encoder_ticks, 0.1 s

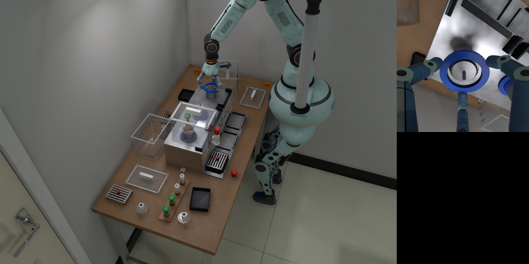R joints -20 23 120 -4 32 -68, 389 141 945, 0 0 -100, 0 100 0, 76, tips 0 -43 147, 42 24 146, -40 23 147. Torso joints 308. Base. Camera -92 1488 2078, 27 -64 -72, -93 -37 -2
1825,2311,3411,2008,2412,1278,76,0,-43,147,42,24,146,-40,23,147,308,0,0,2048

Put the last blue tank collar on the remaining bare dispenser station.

1828,2316,3417,2015,2398,1269,61,0,-38,146,34,19,145,-32,18,146,308,0,0,2048
